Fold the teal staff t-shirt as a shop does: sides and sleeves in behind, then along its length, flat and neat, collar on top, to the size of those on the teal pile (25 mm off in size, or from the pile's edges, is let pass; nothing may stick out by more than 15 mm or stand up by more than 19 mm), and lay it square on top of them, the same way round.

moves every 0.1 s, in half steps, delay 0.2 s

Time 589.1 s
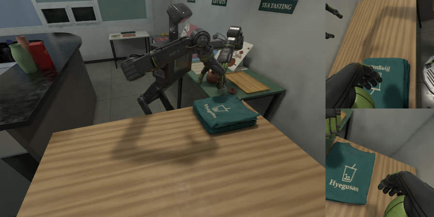C539 R551582407486598510599515493070t515504625i521589625m504589625r487590622l473592608e465560401 L590598473509599514554484582060t515491624i521415625m504415625r487416622l473413609e635578545

R489434504504510501500e512474508 L530456519491476504500
R489438504504510501500e512470510 L530458519491476504500
R491442504504508501500 L528460517491478504500
R491448506504508501500 L525466516492480503500
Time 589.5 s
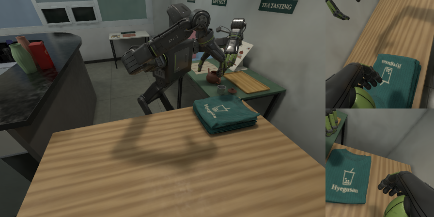C539 R549567408486598515598516486070t515504625i521589625m504589625r487590622l473592608e467553403 L597588477503600507538492592060t515491624i521415625m504415625r487416622l473413609e635576555

R491454504504508499500 L521470513492482501500
R492462503502506500500 L518474511494486501500
R494478503 L509484506496492501500
hold
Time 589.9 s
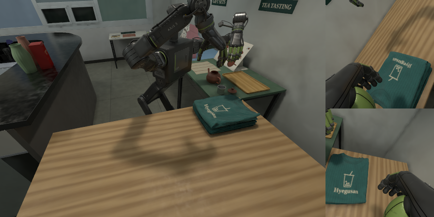C539 R548557409487597519597517480070t515504625i521589625m504589625r487590622l473592608e469549405 L603581480500600501524499597060t515491624i521415625m504415625r487416622l473413609e635574560

hold
hold
hold
hold
L496498503
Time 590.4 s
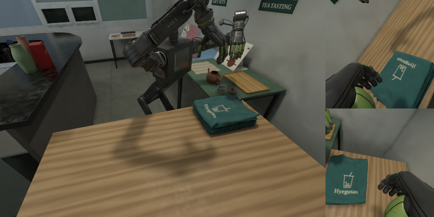C539 R547555409487597518596517480070t515504625i521589625m504589625r487590622l473592608e469549405 L604580480500600500522500598060t515491624i521415625m504415625r487416622l473413609e635574561

hold
hold
hold
hold
hold
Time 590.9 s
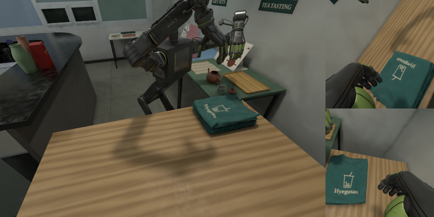C539 R547555409487597518596517480070t515504625i521589625m504589625r487590622l473592608e469549405 L603580480500600500522500598060t515491624i521415625m504415625r487416622l473413609e635574561

hold
hold
hold
hold
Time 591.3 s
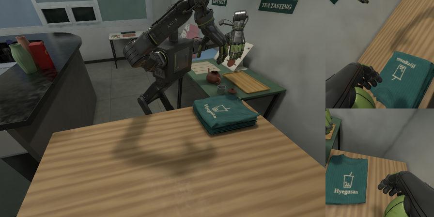C539 R547555409487597518596517480070t515504625i521589625m504589625r487590622l473592608e469549405 L603580480500600500522500598060t515491624i521415625m504415625r487416622l473413609e635574561

done
